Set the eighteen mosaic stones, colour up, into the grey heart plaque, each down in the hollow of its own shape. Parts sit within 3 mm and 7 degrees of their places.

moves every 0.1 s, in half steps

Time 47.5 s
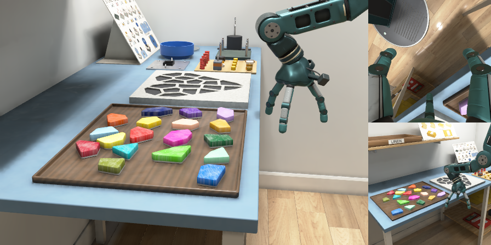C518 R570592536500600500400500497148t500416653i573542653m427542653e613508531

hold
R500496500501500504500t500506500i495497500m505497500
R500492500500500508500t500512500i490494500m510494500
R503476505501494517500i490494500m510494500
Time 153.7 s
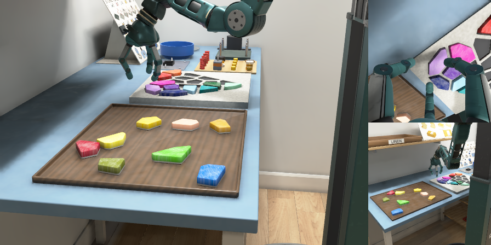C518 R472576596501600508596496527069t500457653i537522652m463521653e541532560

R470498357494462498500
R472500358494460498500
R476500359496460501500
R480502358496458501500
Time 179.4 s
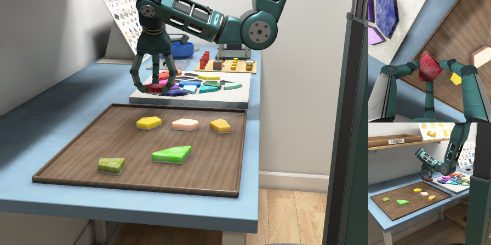C518 R483576562497600503487502401048t500469652i528516652m472516652e546536541

R527488631511582533500
R517486631507580538500
R511486622504578543500
R500486609501576546500
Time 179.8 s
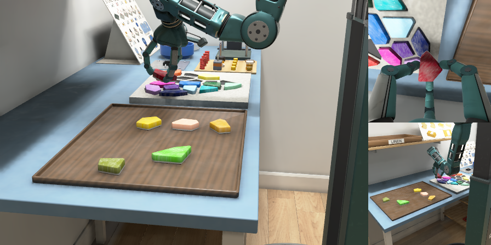C518 R487573590475595515433494426048t500469652i528516652m472516652e549537547

R490488595496574549500
R482490580489574551500
R475490568484572554500
R472490556477574556500
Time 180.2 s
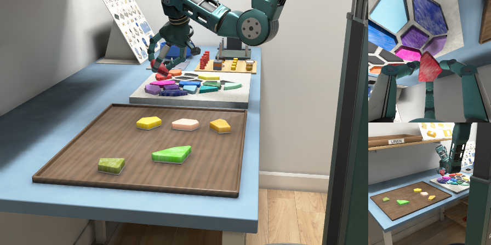C518 R482571609452583529413459472048t500469652i528516652m472516652e548536554

R473492546469576553500
R478494539462578549500
R482498532457578545500
R489500528452580540500
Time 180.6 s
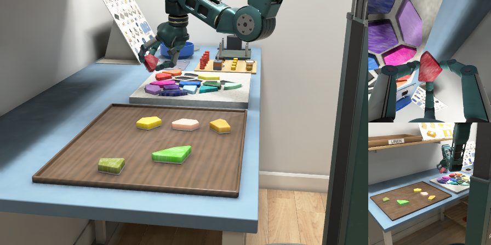C518 R477570618443572539436431534048t500469652i528516652m472516652e547534560

R499502525446580532500
R508504523442578524500
R516508522442574518500
R523510526441572509500
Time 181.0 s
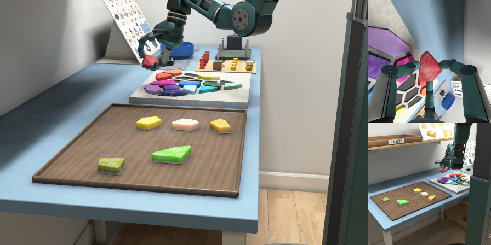C518 R478571623453578540485448584048t500469652i528516652m472516652e546532567

R532512531441568501500
R543516538442564491500
R552520543444562485500
R556518542449554481500
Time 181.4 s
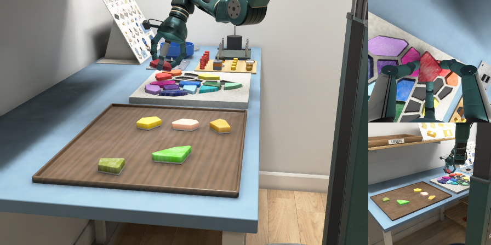C518 R488575630473594521530487595048t500469652i528516652m472516652e544525580

R556518536456542480500
R540512527469528484500
R524506518482518490500
R510502507491508495500
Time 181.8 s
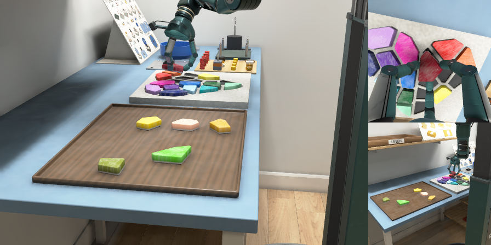C518 R497578636487599501551506586048t500469652i528516652m472516652e543517591

R502500501
hold
R500498500502500501500
hold
